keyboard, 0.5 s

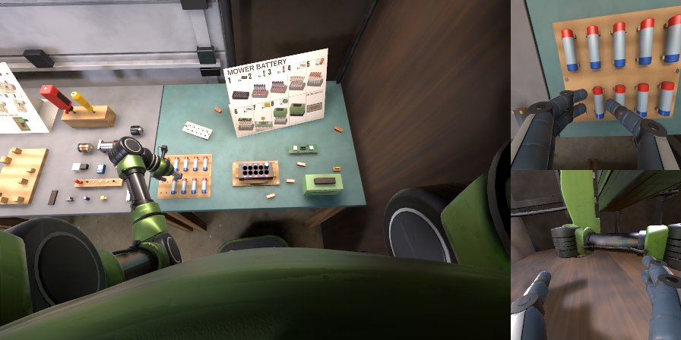R 229 519 -60, 3 -99 -13, 9 13 -99, 126, tips 0 -75 146, 12 74 147, -12 74 147. L -340 869 316, -5 100 5, 99 6 -15, 25, tips 0 21 145, 12 -20 147, -12 -21 147. Base. Head -7 68. Camera 1794, 0 93 37, 100 0 0

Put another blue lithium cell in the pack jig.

L> a1 f16 s3 k1 q4 l1
